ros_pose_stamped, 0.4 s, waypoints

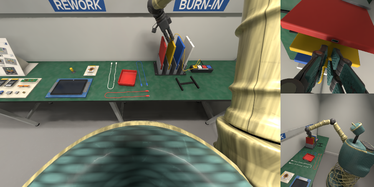R 861 -224 283, 2 -60 -80, 100 1 1, 12. Base. Camera 121 0 608, 58 0 -81, 0 -100 0
pose: {position: {x: 0.8609, y: -0.2243, z: 0.2826}, orientation: {x: 0.671, y: 0.672, z: -0.216, w: 0.228}}
gripper: {position: 0.0115}
base: {forward: 0.0000, left: 0.0000, turn_left: 0.000}

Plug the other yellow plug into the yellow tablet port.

pose: {position: {x: 0.8618, y: -0.2248, z: 0.2817}, orientation: {x: 0.672, y: 0.673, z: -0.213, w: 0.224}}
gripper: {position: 0.0000}
